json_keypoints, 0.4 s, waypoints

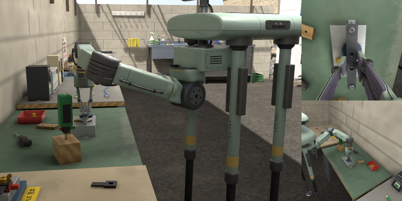R 523 -335 108, 0 0 -100, -94 34 0, 24. Base. Camera 940 1078 444, -45 -87 -21, -89 46 0
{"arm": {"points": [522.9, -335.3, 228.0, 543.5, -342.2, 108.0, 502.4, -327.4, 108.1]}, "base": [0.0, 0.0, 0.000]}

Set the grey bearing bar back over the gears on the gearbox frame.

{"arm": {"points": [522.4, -335.4, 225.6, 532.6, -338.7, 105.6, 512.2, -331.5, 105.6]}, "base": [-0.3, 1.2, 0.000]}
